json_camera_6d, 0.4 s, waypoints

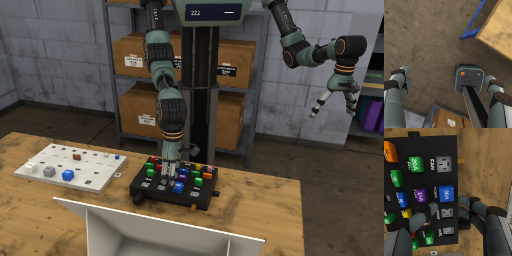R -61 161 969, -3 90 44, -26 42 -87, 34, tips 0 -26 145, 12 25 146, -12 25 146. L 500 -55 1093, -2 87 49, -98 8 -17, 126, tips 0 75 145, 12 -74 147, -12 -74 147. Base. Camera 678, 1 -87 -48
{"right": {"position": [-0.061, 0.161, 0.969], "rotation": [0.964, 0.141, -0.223, -0.262, 0.415, -0.871], "gripper": 0.034, "thumb": [0.000, -0.026, 0.145], "index": [0.012, 0.025, 0.146], "middle": [-0.012, 0.025, 0.146]}, "left": {"position": [0.500, -0.055, 1.093], "rotation": [0.189, 0.481, -0.856, -0.982, 0.077, -0.174], "gripper": 0.126, "thumb": [0.000, 0.075, 0.145], "index": [0.012, -0.074, 0.147], "middle": [-0.012, -0.074, 0.147]}, "base": [0.000, 0.000, 0.000]}

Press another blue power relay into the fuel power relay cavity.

{"right": {"position": [-0.206, 0.135, 0.991], "rotation": [0.964, 0.142, -0.223, -0.263, 0.415, -0.871], "gripper": 0.040, "thumb": [0.000, -0.029, 0.145], "index": [0.012, 0.028, 0.146], "middle": [-0.012, 0.028, 0.146]}, "left": {"position": [0.499, -0.055, 1.093], "rotation": [0.189, 0.481, -0.856, -0.982, 0.079, -0.173], "gripper": 0.126, "thumb": [0.000, 0.075, 0.145], "index": [0.012, -0.074, 0.147], "middle": [-0.012, -0.074, 0.147]}, "base": [0.000, 0.000, 0.000]}
